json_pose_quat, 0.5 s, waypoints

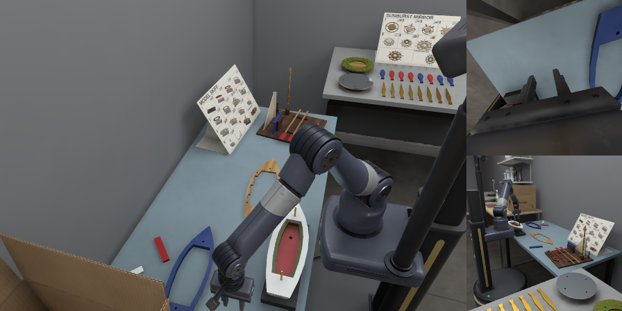R 399 378 840, 0 0 -100, 100 -3 0, 37. Base. Camera 237 832 1788, 23 -74 -64, -97 -26 -4
{"arm": {"position": [0.399, 0.378, 0.840], "rotation": [0.000, -0.718, -0.696, 0.002], "gripper": 0.037}, "base": [0.000, 0.000, 0.000]}

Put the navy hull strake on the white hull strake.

{"arm": {"position": [0.526, 0.297, 0.787], "rotation": [-0.001, -0.729, -0.685, 0.000]}}
